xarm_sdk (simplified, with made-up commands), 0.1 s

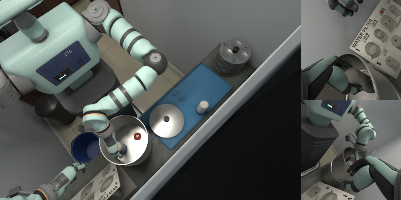R 429 -220 379, 0 0 -100, -17 99 0, 24, tips 13 21 104, 18 58 105, 3 58 106. L 428 -81 273, 0 1 -100, -96 28 0, 40, tips 13 -12 105, 18 -64 105, 4 -65 105. Base. Camera 611 15 989, -31 20 -93, 68 73 -7
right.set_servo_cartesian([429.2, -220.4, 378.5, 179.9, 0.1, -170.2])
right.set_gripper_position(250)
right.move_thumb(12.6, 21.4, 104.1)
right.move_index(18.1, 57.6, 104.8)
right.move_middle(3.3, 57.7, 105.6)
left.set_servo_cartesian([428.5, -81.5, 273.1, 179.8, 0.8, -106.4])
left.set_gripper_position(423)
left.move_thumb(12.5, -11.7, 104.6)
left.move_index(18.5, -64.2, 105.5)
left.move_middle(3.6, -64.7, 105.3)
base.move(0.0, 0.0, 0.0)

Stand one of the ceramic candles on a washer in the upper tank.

right.set_servo_cartesian([429.1, -220.4, 378.6, 179.9, 0.1, -170.2])
right.set_gripper_position(254)
right.move_thumb(13.2, 21.8, 103.9)
right.move_index(18.1, 57.5, 104.8)
right.move_middle(3.3, 57.7, 105.7)
left.set_servo_cartesian([428.7, -81.6, 267.5, 179.8, 0.8, -106.4])
left.set_gripper_position(270)
left.move_thumb(14.5, -33.6, 100.5)
left.move_index(16.9, -50.6, 102.4)
left.move_middle(3.2, -57.0, 103.2)
base.move(0.0, 0.1, 0.0)
